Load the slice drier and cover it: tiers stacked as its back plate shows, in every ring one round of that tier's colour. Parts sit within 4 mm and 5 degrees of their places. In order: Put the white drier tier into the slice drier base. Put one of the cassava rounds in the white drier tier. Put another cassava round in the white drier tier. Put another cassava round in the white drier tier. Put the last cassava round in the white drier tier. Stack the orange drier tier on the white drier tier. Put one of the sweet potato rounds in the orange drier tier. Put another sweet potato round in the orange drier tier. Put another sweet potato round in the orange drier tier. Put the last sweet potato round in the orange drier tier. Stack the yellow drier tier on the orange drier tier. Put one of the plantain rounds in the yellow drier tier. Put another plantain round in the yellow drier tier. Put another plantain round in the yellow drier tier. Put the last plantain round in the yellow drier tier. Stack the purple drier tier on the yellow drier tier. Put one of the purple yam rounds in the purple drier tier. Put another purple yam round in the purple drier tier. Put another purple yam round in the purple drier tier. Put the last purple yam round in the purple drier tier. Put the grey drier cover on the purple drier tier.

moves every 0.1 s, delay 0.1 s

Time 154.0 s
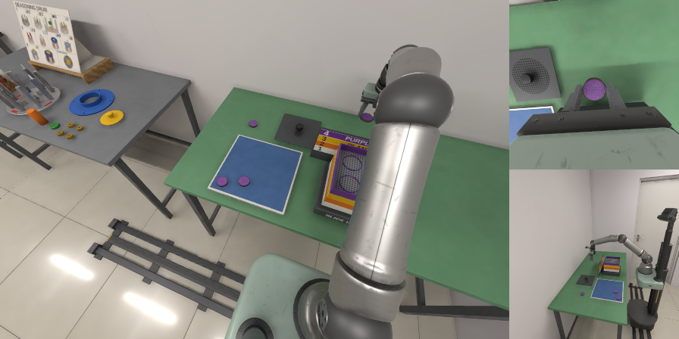C556 R610629395506599514593500464044e562551311

R495483448
R494487447
R494490446
R494493446
R495498446
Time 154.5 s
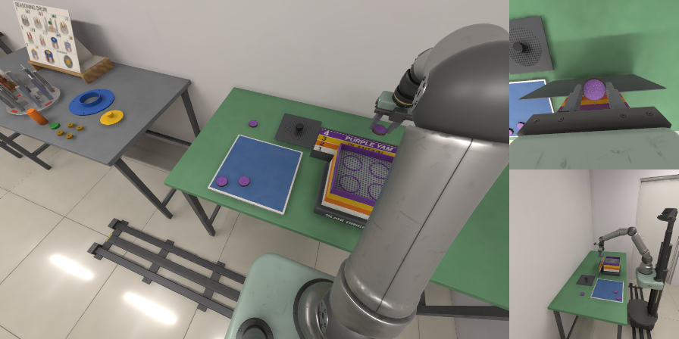C556 R607620367505599514593500464044e556531288

R494504447
R495514454
R497527466
R498531480
R499525492
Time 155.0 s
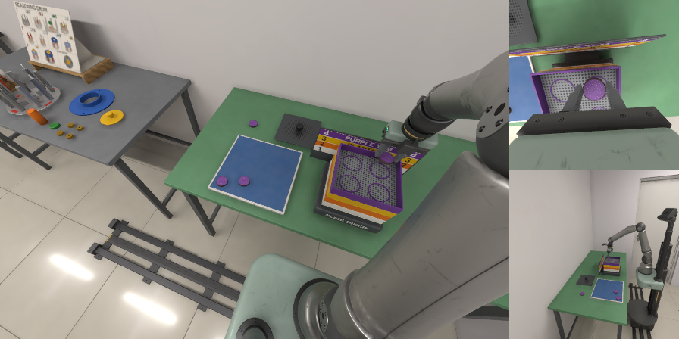C556 R604625341505599514593500464044e554523270

R500517498
R500510500
R500505501
hold
hold
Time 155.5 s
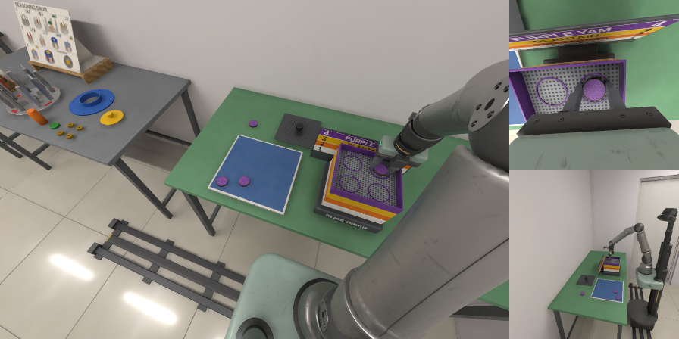C556 R604634339505599514593500464044e555524273

R500500500500500500513
hold
hold
hold
R500499500
R500491500
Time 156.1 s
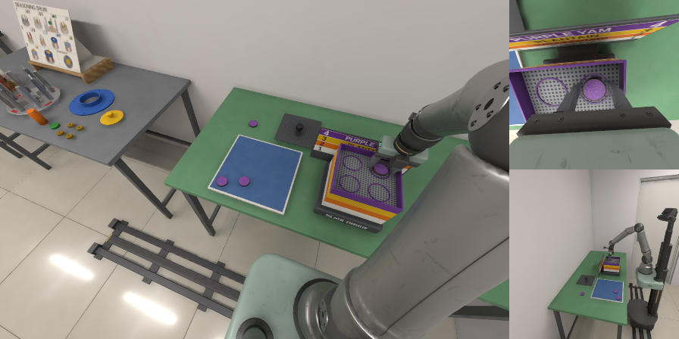C556 R604634339505599514593500464057e555524272

R498481500
R487473501
R473471502
R460478503499500500500
R451489504498500501500
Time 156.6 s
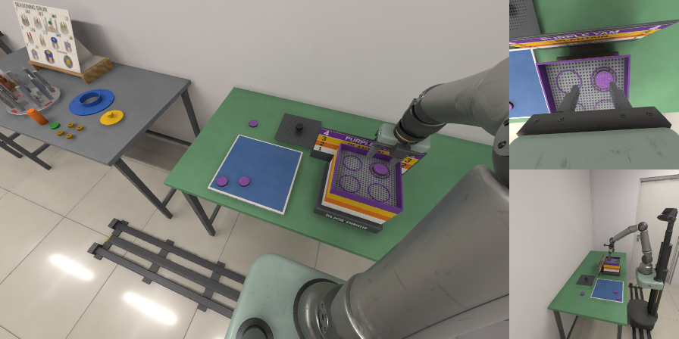C556 R596622340505599514593500464057e552521265

R447499505498500501500
R446504504498500501500
R447506504497499501500
R447508504497499501500
R447509505498500501500
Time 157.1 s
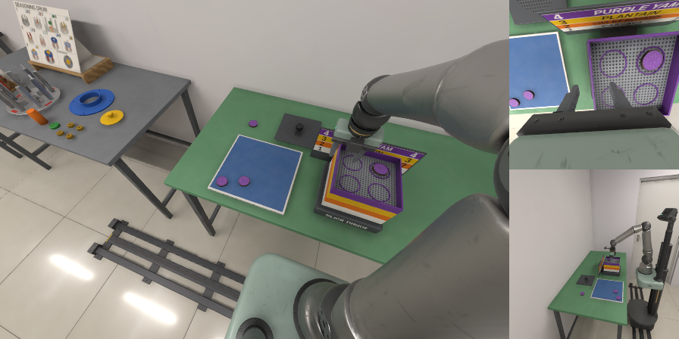C556 R566622342504599509593499464057e547520259

R447509504498500501500
R447508504498500502500
R447508504498500502500
R447508504497500501500
R447509504497500501500e482505516
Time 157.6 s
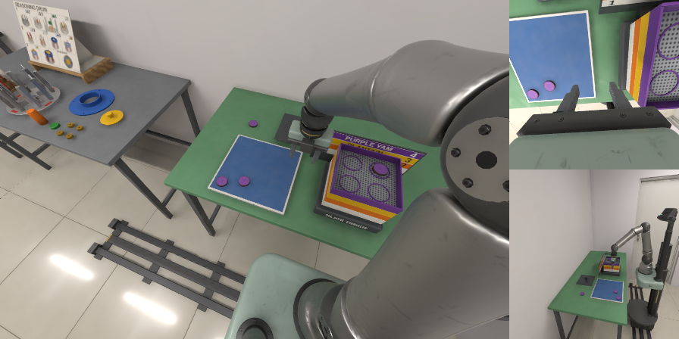C556 R537627344502600505593500464057e542521264

R448510504498500501500
R448510504498500501500
R449513505498500501500
R450518504498500501500
R453525503
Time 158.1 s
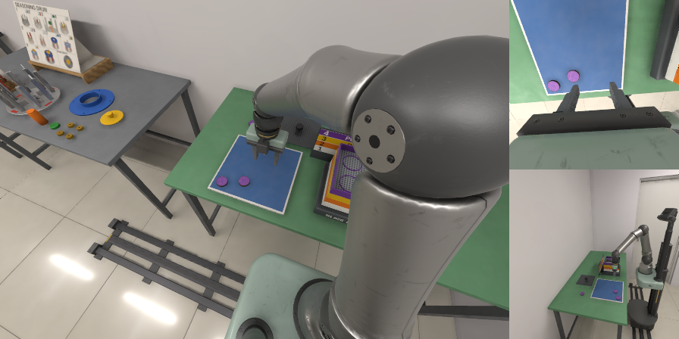C556 R508634347501600500593499464057e532525273

R460532504500500501500
R471537503
R483538501
R493530500
R499521500
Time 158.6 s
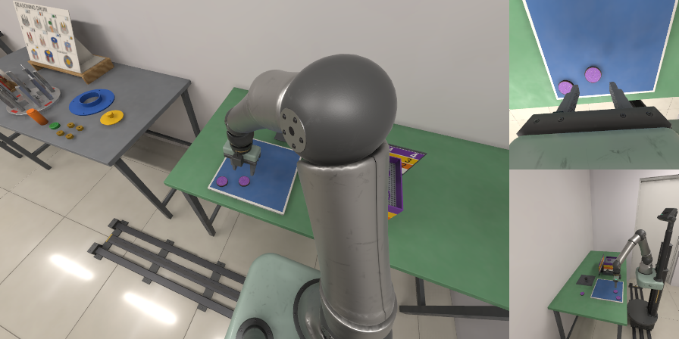C556 R491652348501600500593499464057e520533286

R501512500
R500507500
hold
hold
hold
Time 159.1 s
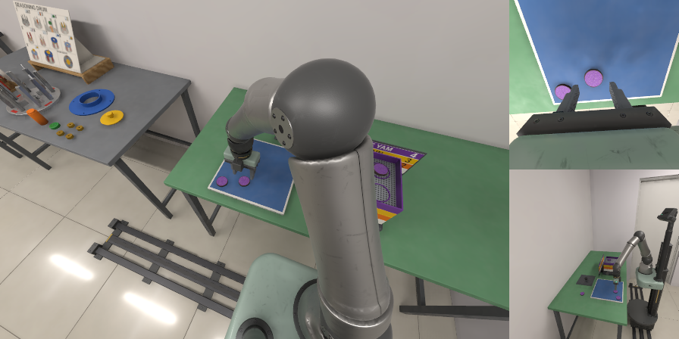C556 R491657348500600500593500464057e518536289

R499506500
R499514500
R499521500
R500523500
R500519500
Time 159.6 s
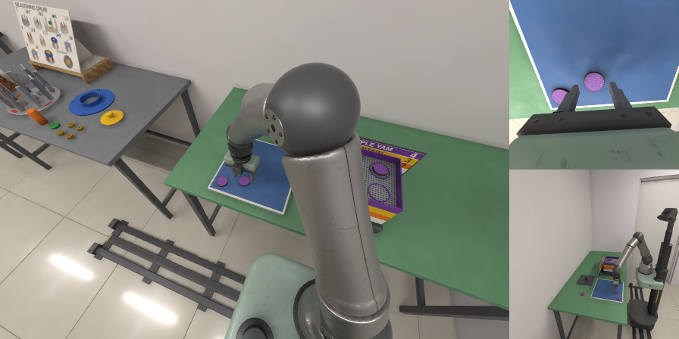C556 R491664348500600500593500464057e516538292

R500513500
R500507500
R500504500
hold
hold
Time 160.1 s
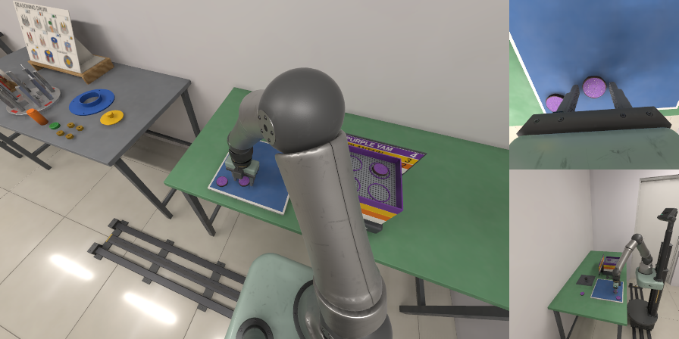C556 R491669348500600500593500464057e515541295

R500500500
hold
R500500500500500500485
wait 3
R500499500
R500491500
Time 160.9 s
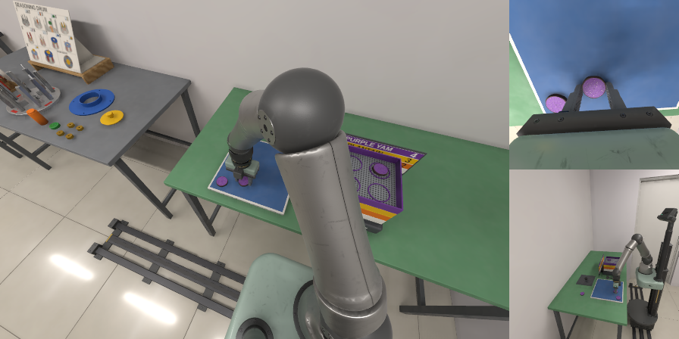C556 R491669348500600500593500464044e515541295

R502482500
R510471500
R519463499
R530462499
R538467499
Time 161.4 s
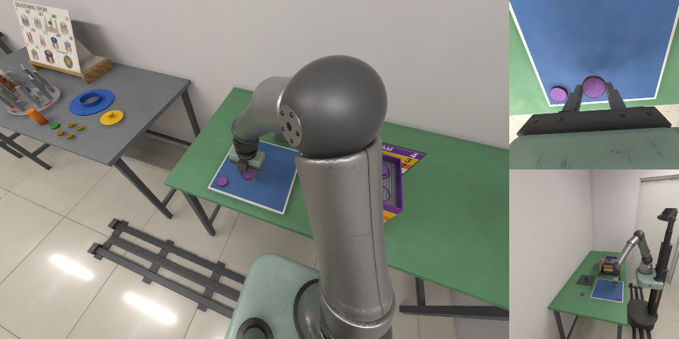C556 R497655348500600500593500464044e520535289

R543472500
R545475499
R547477499
R547479499
R547480499
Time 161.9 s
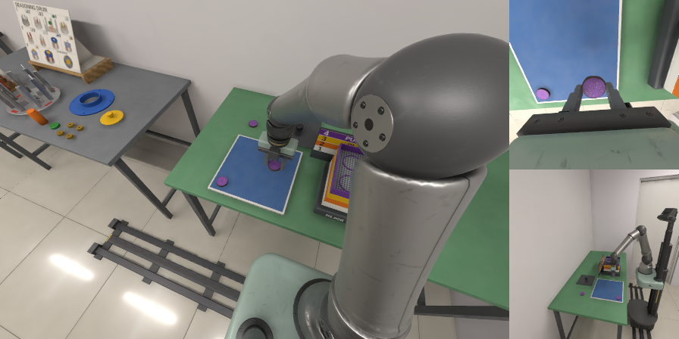C556 R521640347500600500593500464044e533527278

R548480499
R548480499
R548481499
R548481499
R548481499
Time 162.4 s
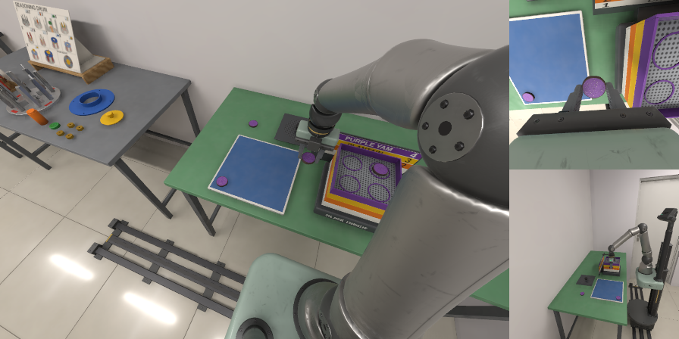C556 R548629347500600500593500464044e543523270

R549482499
R549486499
R549493499
R546502499
R535516500
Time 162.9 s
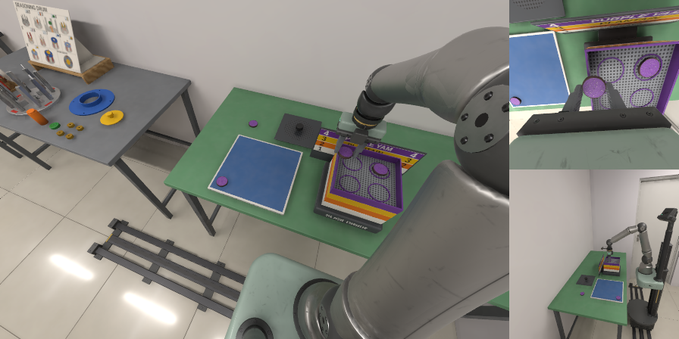C556 R575622346500600500593500464044e548522269

R521527500e503507519
R509525500
R502518500
R500511500
R499506500
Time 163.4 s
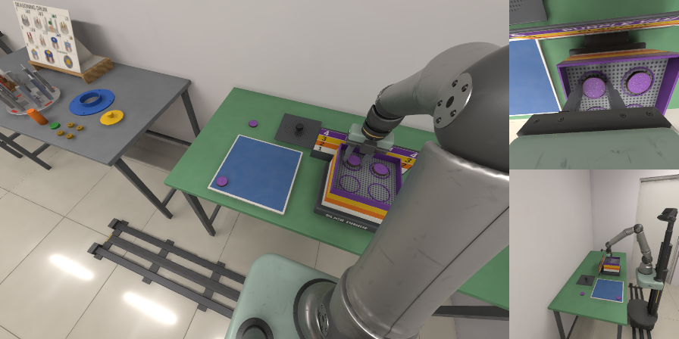C556 R583633346500600500593500464044e551525277

hold
R500501500
hold
hold
R500501500500500500513
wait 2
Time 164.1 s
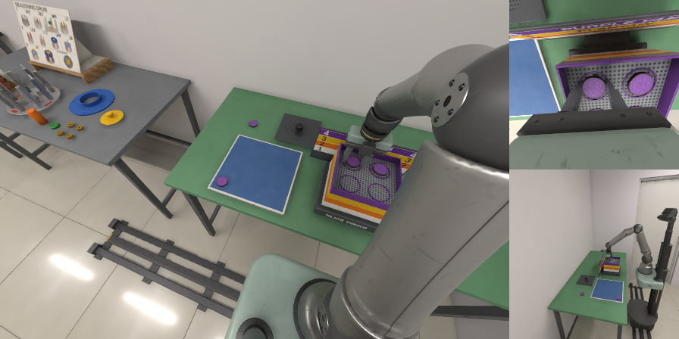C556 R583634346500600500593500464058e551526278

hold
R500495500
R500486500
R495475498
R487467496
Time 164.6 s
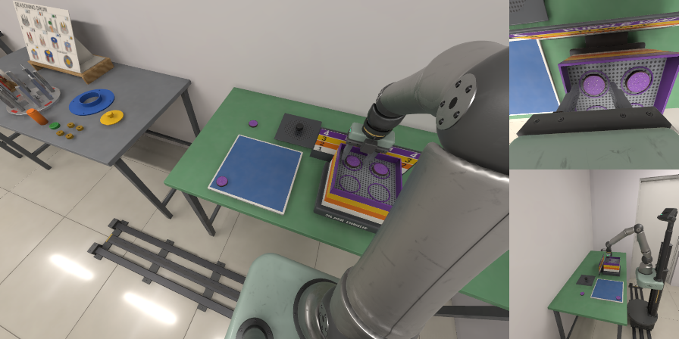C556 R583630345500600500593500464057e551525276

R475472493
R461487489
R452501487
R449510489
R449514493
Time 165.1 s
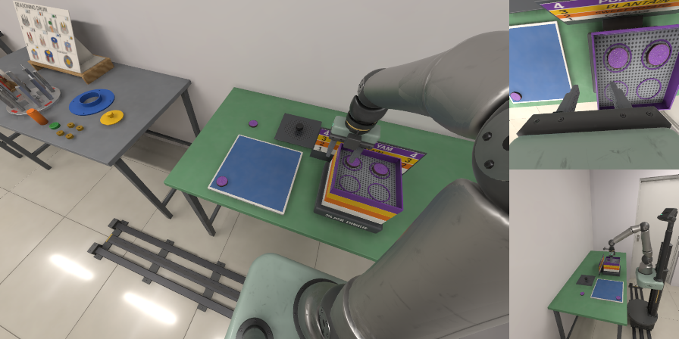C556 R564622341501600500593499464057e547521263

R448515496
R448515498
R448515501
R448515503
R448515504
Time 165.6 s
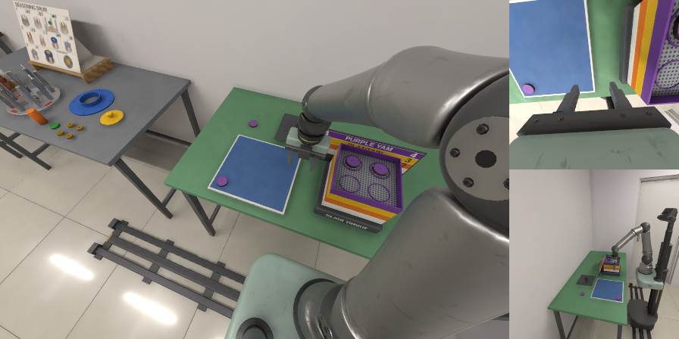C556 R535631339501600500593499464057e542521264

R448514505
R448514506
R448515507
R448515507
R448515507e474512519
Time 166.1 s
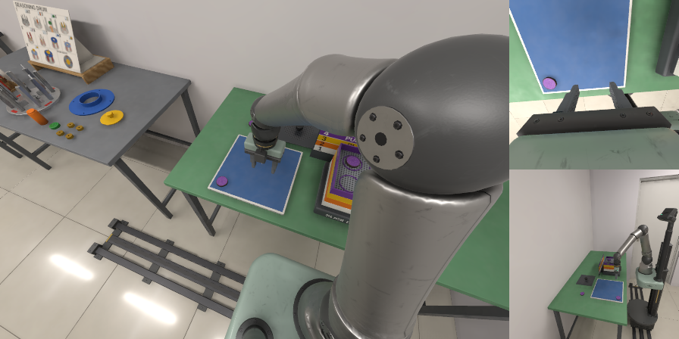C556 R506639343501600500593499464057e533525274

R449515507e472514518
R449516507
R449516507
R455516506
R464517505
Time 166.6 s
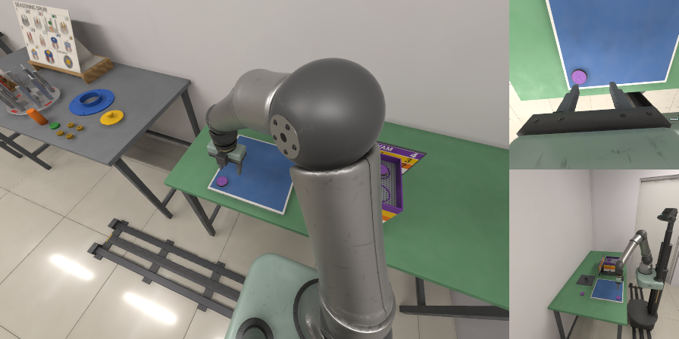C556 R478647347501600500593499464057e517533285

R476517504
R489517502
R498513500
R501508499
R501505500
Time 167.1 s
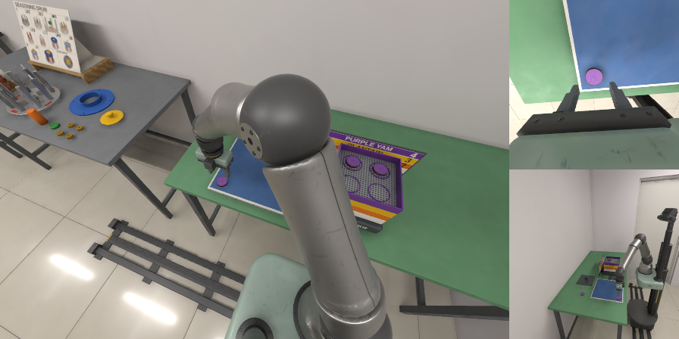C556 R469656348500600500593500464057e509540290

hold
hold
hold
R500506500
R500514501
R500521501
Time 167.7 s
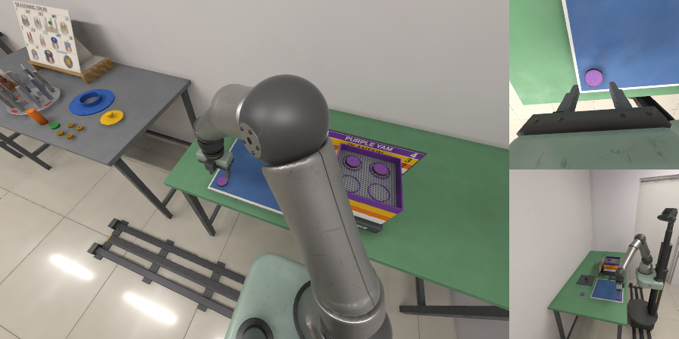C556 R469657348500600500593500464057e509541291

R500523500
R500519500
R500513500
R500507500
R500504500
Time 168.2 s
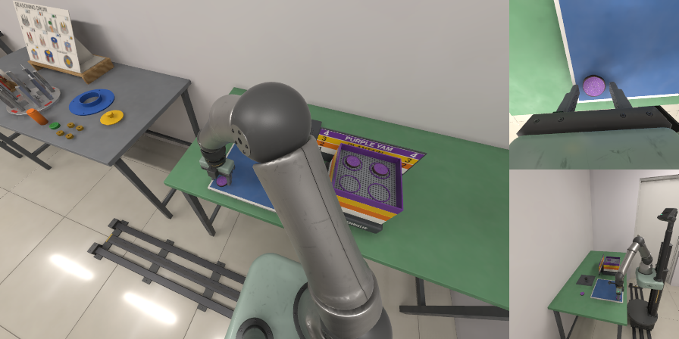C556 R469668348500600500593500464057e506546295

R500502500
hold
hold
R500500500500500501485
hold
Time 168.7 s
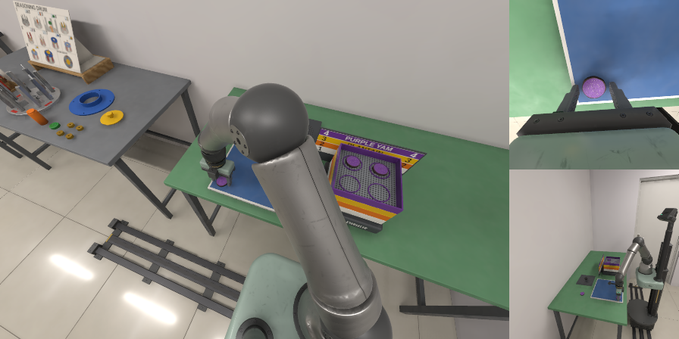C556 R469669348500600500593500464057e506546296

R500500500500500500500
hold
R500495500
R500486500
R503474499
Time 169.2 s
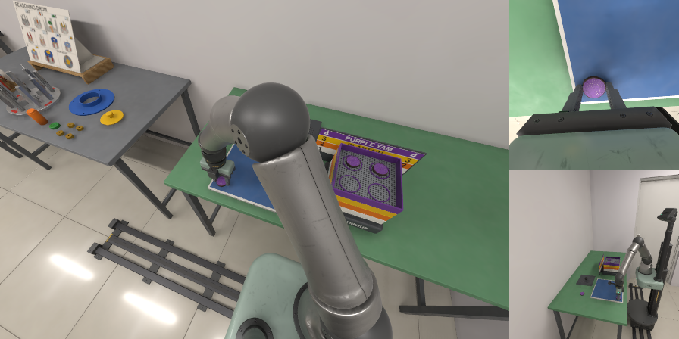C556 R469668348500600500593500464045e506546295

R508461498
R517455496
R526457494
R535463492
R542470490
